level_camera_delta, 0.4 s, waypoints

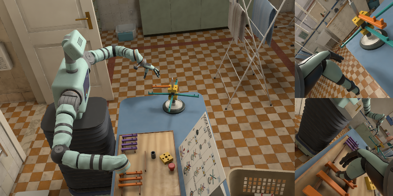R -243 1193 932, 1 100 1, -1 -1 100, 20, tips 12 23 105, 20 55 105, 6 55 106. L -87 1106 1668, 0 100 0, -100 0 -2, 81, tips 13 10 103, 18 -89 104, 3 -90 105. Base. Camera 1256, -6 61 79, 99 10 0

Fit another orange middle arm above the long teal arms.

R499501499499500500501t500499500i500500500m500500500 L500500500 B500500500
